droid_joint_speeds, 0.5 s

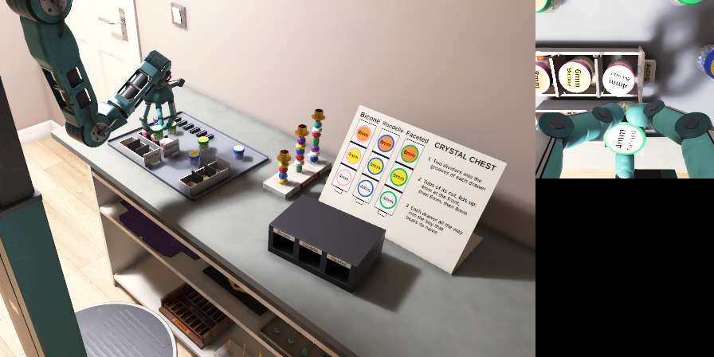R joints -6 3 115 31 -91 134, 417 92 963, 1 0 -100, -50 -87 0, 26, tips 0 -10 152, 9 5 151, -37 21 152. Torso joints 805. Base. Camera -388 -1073 1728, 62 54 -57, 68 -74 3

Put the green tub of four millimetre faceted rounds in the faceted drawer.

[-0.03, -0.19, 0.11, 0.04, 0.01, -0.13, 0.93, 0.000, 0.000, 0.000, 0.000, 0.000, 0.000, 0.000, 0.000, 0.000, 0.000, 0.000, 0.000, 0.000]
